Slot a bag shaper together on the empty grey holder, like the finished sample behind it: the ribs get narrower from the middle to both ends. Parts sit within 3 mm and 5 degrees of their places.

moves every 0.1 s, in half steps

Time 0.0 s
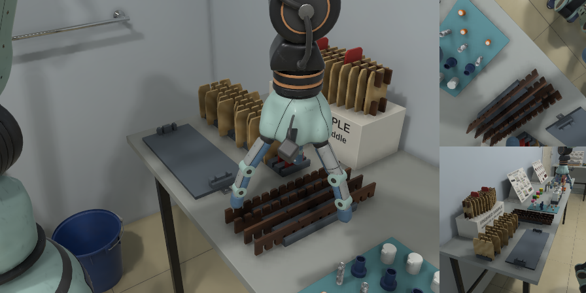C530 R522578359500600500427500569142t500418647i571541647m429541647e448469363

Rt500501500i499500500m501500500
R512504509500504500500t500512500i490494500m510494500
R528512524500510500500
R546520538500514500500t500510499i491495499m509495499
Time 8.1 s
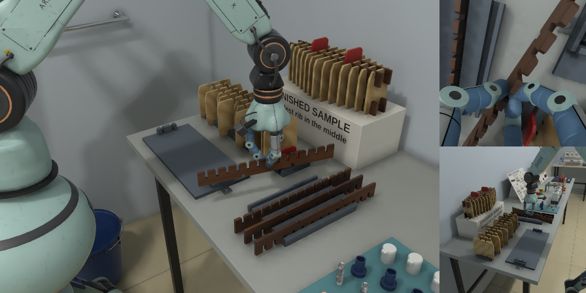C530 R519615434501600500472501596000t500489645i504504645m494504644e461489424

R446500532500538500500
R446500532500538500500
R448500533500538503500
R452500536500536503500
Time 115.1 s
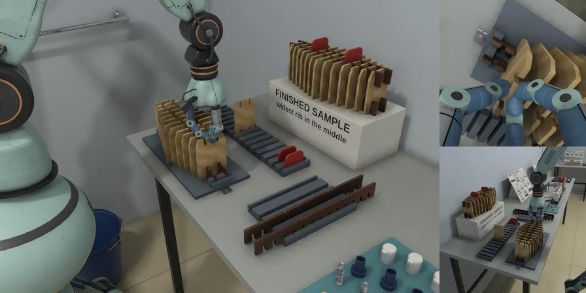C530 R488607450501600499448502585001t500489646i506505644m496505645e439475429

hold
hold
Rt500516491i484490489m517488487
Rt500506497i494496497m506496496
Rt500499500i501500500m499500500
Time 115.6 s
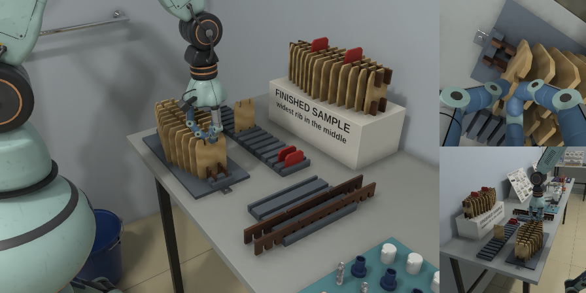C530 R488607450501600499448502585002t500488646i506505644m495505646e439475429

Rt500497500i503501500m497501500
Rt500497500m497502500
Rt500498499
hold
Ri501501500m496502500
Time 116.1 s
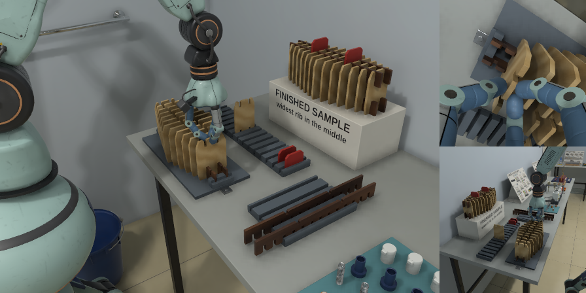C530 R488607450501600499448502585009t500484646i509507644m492507646e439475429

R501496502i503501501m495501500
R501474502t500500501i504501502
R503452508m497500501
R516460538
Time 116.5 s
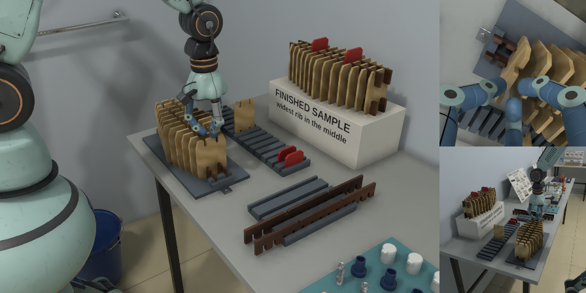C530 R488602450501600499448502585015t500484647i513508646m487508646e436473428

R528482571t500499500i502501501
R536498590m499500500
R537504592
R536506590503500500500
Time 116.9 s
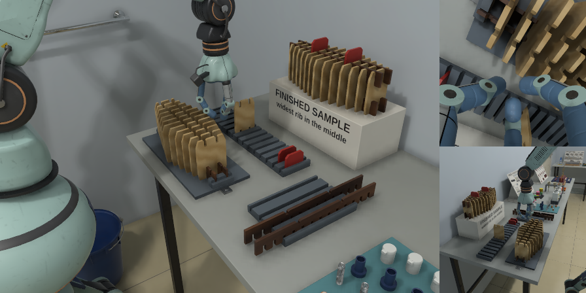C530 R495600468501600498448502585017t500483647i514508647m486508646e441478435

R537506592
R537506592
R537506592
R536506590503500500500
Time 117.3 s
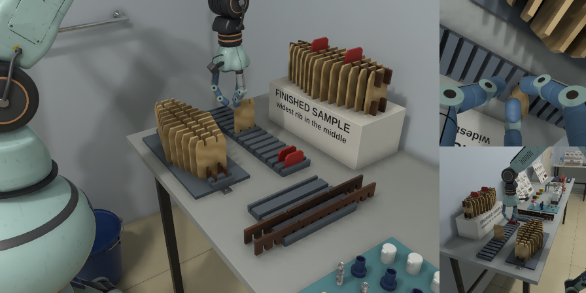C530 R502601485501600499448501585017t500483647i514508647m486508646e448487445

R534506587
R529504570
R520504547
R511502525
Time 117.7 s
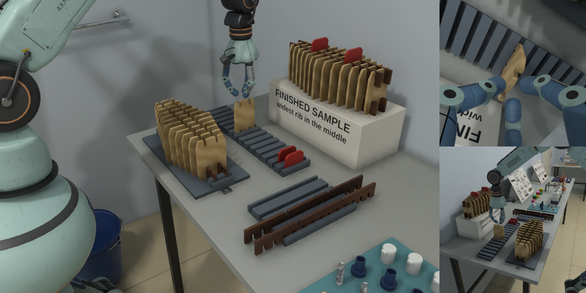C530 R509602503500600499448501585017t500483647i514508647m486508646e452497453

hold
hold
hold
R500514500
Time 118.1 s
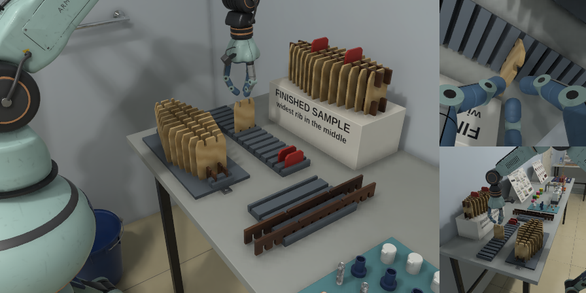C530 R510602504500600500448500585017t500483647i514508647m486508646e453497453

R500528500
R500532500
R500526500
R500516500
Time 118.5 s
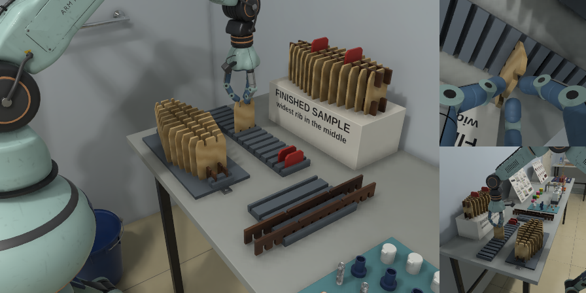C530 R510608504500600500448500585017t500483647i514508647m486508646e454500455

hold
hold
hold
Rt500505500i495497500m504497500
hold
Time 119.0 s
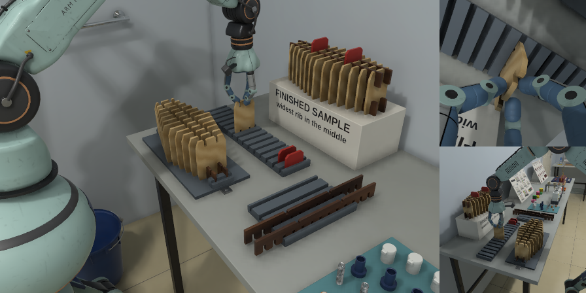C530 R510608504500600500448500585013t500486647i512507647m487507647e454500455

Rt500505500i495497500m504497500
Rt500501500m505497500
Rt500500499i500499499
Rm505497499
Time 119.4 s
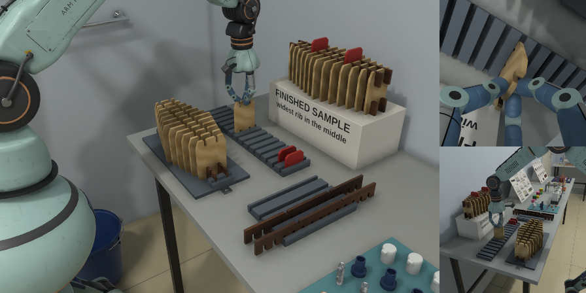C530 R510608504500600500448500585008t500486647i510506647m491506647e454500455

Rt500502499i498499499
Rt500510496i489493494m510494494
Rt500518491i479488487m518488487
Rt500523487i476485481m523485480
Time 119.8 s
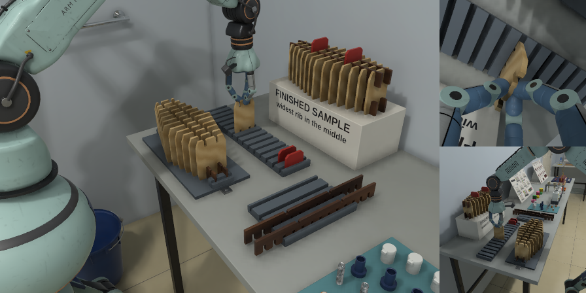C530 R510608504500600500448500585002t500488646i506505645m495505646e454500455

R499484498i477485481m522485481
R499458498m523485480
R491430494
R478414487
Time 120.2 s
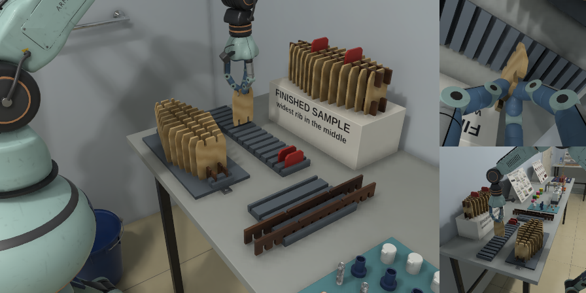C530 R508597503501600500448500585001t500488646i505504645m495504646e452496453

R470408480
R467408475
R468418459497500500500
R471436437
